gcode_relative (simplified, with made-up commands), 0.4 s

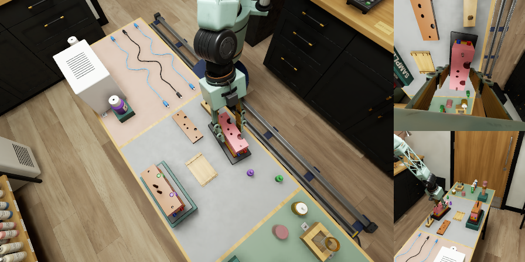R 755 125 100, 30 24 -92, -63 77 0, 69. Base. Camera 1054 95 815, -36 -12 -93, -19 98 -6

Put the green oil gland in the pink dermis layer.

G91 G1 X9.2 Y14.6 Z47.8
